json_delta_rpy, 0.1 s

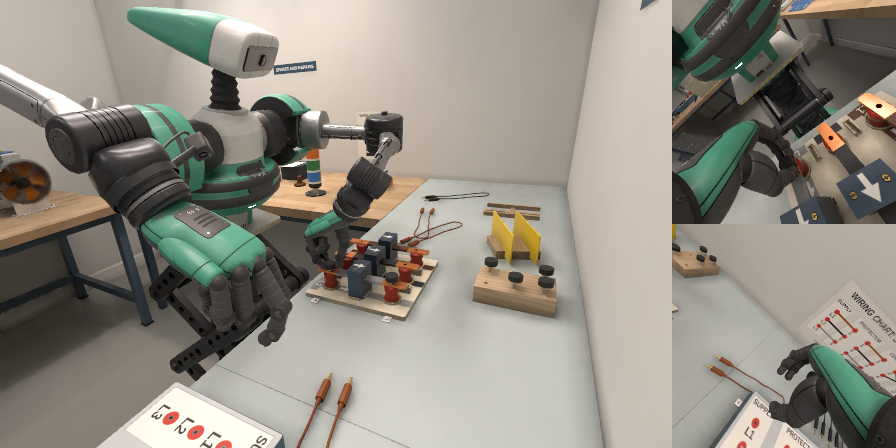R 457 -411 993, 0 1 -100, 99 16 0, 40, tips 15 19 124, 24 74 125, 6 74 126, -10 41 66, -22 39 60. L 343 -46 868, 0 0 -100, 100 -2 0, 15, tips 20 -32 124, 25 -61 125, 7 -63 125, -10 -43 55, -22 -42 51. Base. Camera 701 -631 1216, -47 81 -36, 88 48 -6

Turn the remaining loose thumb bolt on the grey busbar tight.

{"right": {"grip": 0.42}, "left": {"grip": 0.00, "thumb": {"thumb_x": 2.5, "thumb_y": 14.6, "thumb_z": 9.9}, "index": {"index_x": 1.3, "index_y": -7.3, "index_z": 3.5}, "middle": {"middle_x": 0.8, "middle_y": -6.7, "middle_z": 3.6}}}
